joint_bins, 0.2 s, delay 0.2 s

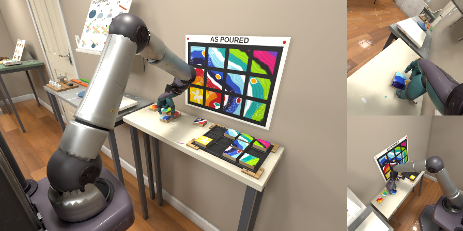R joints -9 38 1 81 40 66 -107, 548 199 37, 0 0 -100, -14 99 0, 38, tips 15 11 124, 15 83 125, 7 44 74, -10 40 66, -21 39 59. Torso joints 565. Base. Camera -20 -402 437, 64 62 -45, 69 -73 -2

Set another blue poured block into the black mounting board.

129 131 129 130 129 125 125 100 128 128 128 128 128 128 128 128 128 128 128 128 128 128 128 128 128 128 128
